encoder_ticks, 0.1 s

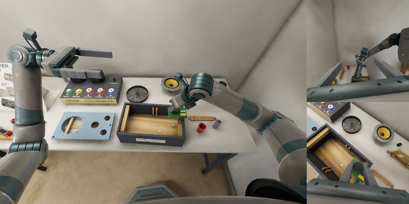R joints 41 39 -50 134 -134 103 46, 517 -164 168, 35 14 -93, 39 -92 1, 35. L joints 37 25 -4 105 -63 88 -34, 540 118 442, -14 -99 -7, -98 13 13, 128. Torso joints 806. Base. Camera 131 -9 724, 61 -7 -79, -11 -99 0
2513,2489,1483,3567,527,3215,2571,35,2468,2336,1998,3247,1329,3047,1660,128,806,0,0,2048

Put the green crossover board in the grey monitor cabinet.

2576,2425,1358,3572,492,3229,2699,24,2468,2336,1999,3248,1329,3047,1660,128,806,0,0,2048
